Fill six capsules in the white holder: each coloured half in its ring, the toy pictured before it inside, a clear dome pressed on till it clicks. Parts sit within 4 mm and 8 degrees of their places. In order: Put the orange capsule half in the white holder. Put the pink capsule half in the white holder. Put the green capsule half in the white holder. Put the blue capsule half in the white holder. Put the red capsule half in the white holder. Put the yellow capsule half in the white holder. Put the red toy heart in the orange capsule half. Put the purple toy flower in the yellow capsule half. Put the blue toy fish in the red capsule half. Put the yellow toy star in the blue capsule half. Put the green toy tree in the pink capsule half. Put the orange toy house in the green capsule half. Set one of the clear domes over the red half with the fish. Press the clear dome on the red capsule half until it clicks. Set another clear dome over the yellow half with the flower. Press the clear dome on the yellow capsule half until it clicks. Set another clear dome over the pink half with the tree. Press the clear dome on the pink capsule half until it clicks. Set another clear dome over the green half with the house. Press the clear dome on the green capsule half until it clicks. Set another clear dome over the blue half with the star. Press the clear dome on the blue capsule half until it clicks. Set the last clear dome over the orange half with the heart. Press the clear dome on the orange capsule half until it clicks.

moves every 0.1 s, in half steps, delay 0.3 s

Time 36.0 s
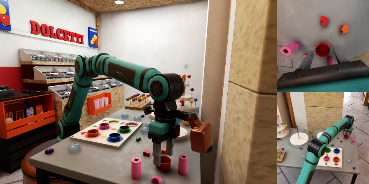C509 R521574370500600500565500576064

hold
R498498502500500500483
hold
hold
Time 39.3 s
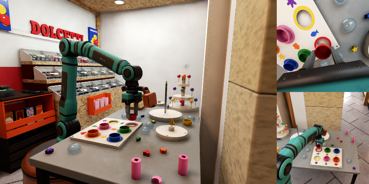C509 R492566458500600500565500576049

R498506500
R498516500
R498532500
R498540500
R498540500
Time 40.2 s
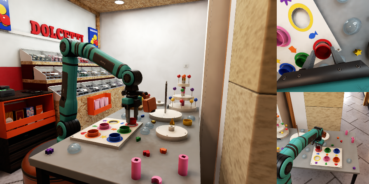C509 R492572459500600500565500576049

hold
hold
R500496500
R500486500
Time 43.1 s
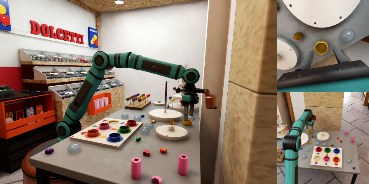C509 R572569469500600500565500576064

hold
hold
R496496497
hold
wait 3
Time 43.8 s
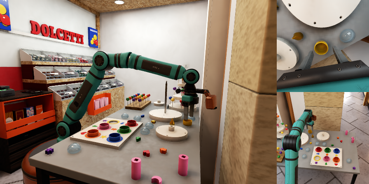C509 R572569469500600500565500576064

R492508499
R490518498
R488528496
R492530499
R496526499
R498518500
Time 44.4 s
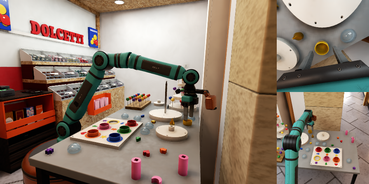C509 R571571468500600500565500576064

hold
hold
hold
R496498499500500500483
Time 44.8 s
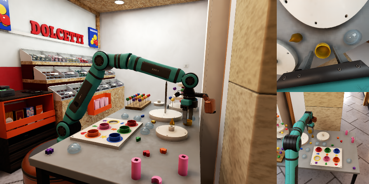C509 R571575468500600500565500576064

hold
hold
hold
R498490500500500500497
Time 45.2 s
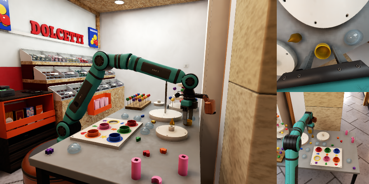C509 R571575468500600500565500576050

R498480500
R494456501
R486426502
R465410500
R437406500
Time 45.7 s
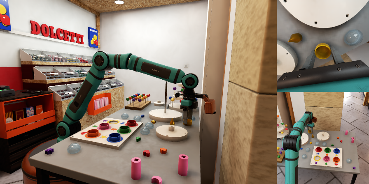C509 R571575468500600500565500576049

R405426499
R374454500
R356478501
R346494501
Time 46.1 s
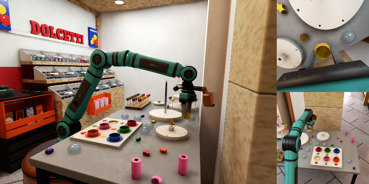C509 R565562468500600500565500576049

R344502501
R342506501
R342506501
R342506499
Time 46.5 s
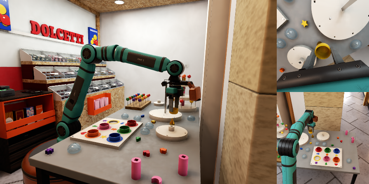C509 R544559468500600500565500576049

R342506501
R342506501
R342506501
R342506501
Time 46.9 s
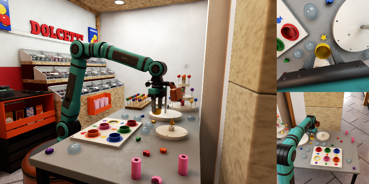C509 R520560468500600500565500576049

R344506501
R344506501
R350508502
R360510502
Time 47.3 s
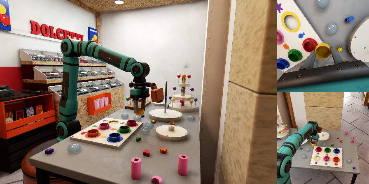C509 R497561468500600500565500576049

R384514502
R417518501498500500500
R449516500
R474510500
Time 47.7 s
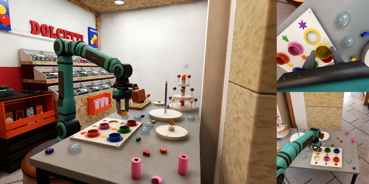C509 R474563468500600500565500576049

hold
hold
hold
hold
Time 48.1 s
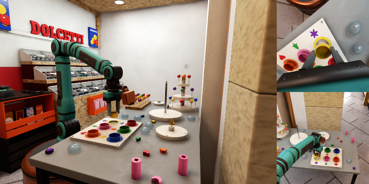C509 R466565468500600500565500576049

hold
R500498502
hold
R502498502
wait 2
R500508500
R500518500
R500532500
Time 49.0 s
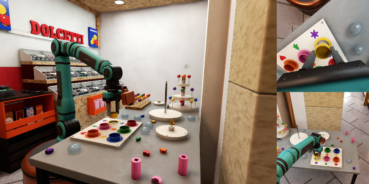C509 R466565468500600500565500576049

R500540500
R498540500
R498532502
R498522502
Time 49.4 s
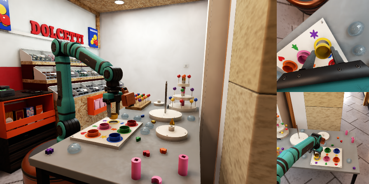C509 R466568468500600500565500576049

R498512502500500500514
hold
hold
hold
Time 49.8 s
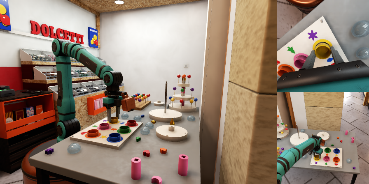C509 R466574468500600500565500576053

hold
R500486500
R502474498
R511462482500498500500
R523460459
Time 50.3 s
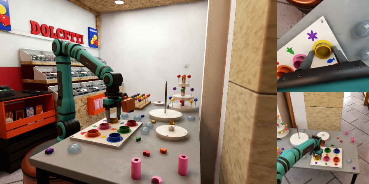C509 R466574468500600500565500576063

R541468424500496500500
R555482396500494500474
R565490375500492500500
R570496368500490500500
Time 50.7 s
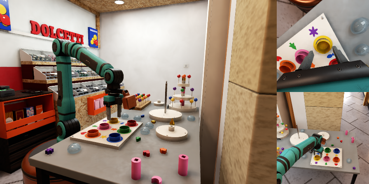C509 R469569463500600500565500576063

R573498364500490500500
R573498362500492500500
R573498362498492500500
R573498362498492500500
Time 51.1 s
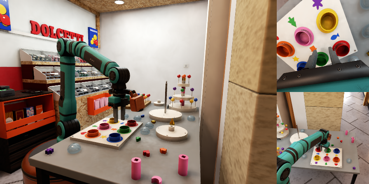C509 R479568444500600500561500579037

R575498362498490500500
R575498362498490500500
R575500362500492498500
R573500364500492498500
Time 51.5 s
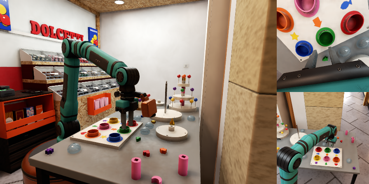C509 R489568425500600500558500581037

R568502369500492498500
R561504384498492500500
R547510412
R532514440498496500500
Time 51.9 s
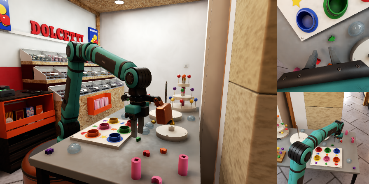C509 R502568401500600501554499584037

R517512468
hold
hold
hold
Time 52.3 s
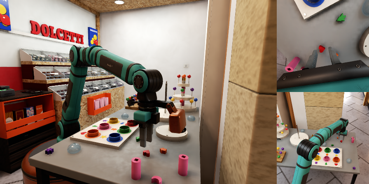C509 R509570389500600500551500586037

hold
R500508502500504500500
R500518502500508500500
R500528502
R498530502
R498526502
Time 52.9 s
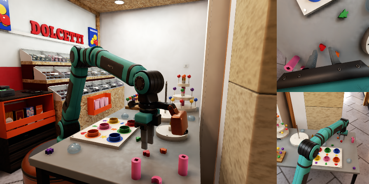C509 R509571389500600500552500586037

R500518500
hold
R500502502500500500484
hold
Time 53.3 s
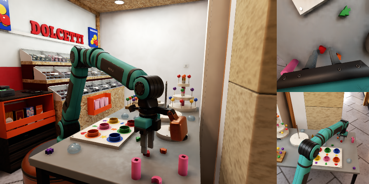C509 R509576389500600500554500584037

hold
hold
R500496502
R500486502
